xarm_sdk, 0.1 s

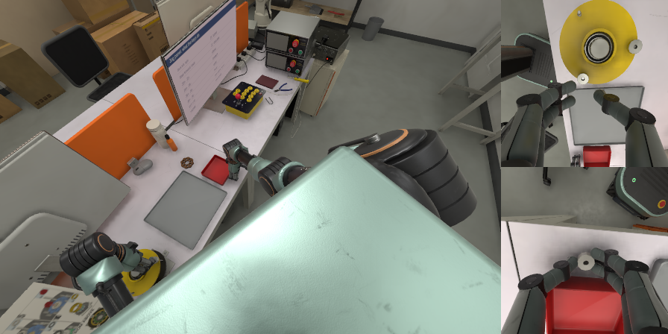R 508 -247 18, -2 2 -100, -56 83 3, 16, tips 0 -17 146, 12 16 147, -12 16 147. L 345 230 209, 0 0 -100, 94 34 0, 24, tips 0 21 145, 12 -19 147, -12 -20 146. Base. Camera 106 -40 886, 39 -30 -87, -60 -80 0
right.set_servo_cartesian([507.7, -246.8, 17.7, 178.5, -0.1, -145.8])
right.set_gripper_position(110)
right.move_thumb(0.0, -17.1, 145.6)
right.move_index(11.5, 16.3, 147.2)
right.move_middle(-11.5, 16.2, 146.7)
left.set_servo_cartesian([345.5, 229.7, 208.7, 180.0, -0.2, 110.0])
left.set_gripper_position(161)
left.move_thumb(0.0, 21.3, 145.2)
left.move_index(11.5, -19.3, 146.8)
left.move_middle(-11.5, -19.9, 146.5)
base.move(0.0, 0.0, 0.0)

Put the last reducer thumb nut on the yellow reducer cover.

right.set_servo_cartesian([507.4, -247.0, 27.5, 178.5, -0.1, -145.8])
right.set_gripper_position(10)
right.move_thumb(0.0, -9.6, 143.2)
right.move_index(11.5, 9.1, 145.1)
right.move_middle(-11.5, 11.5, 145.1)
left.set_servo_cartesian([345.3, 229.7, 208.7, 180.0, -0.2, 110.0])
left.set_gripper_position(160)
left.move_thumb(0.0, 21.2, 145.4)
left.move_index(11.5, -19.4, 146.8)
left.move_middle(-11.5, -19.8, 146.5)
base.move(0.0, 0.1, 0.0)
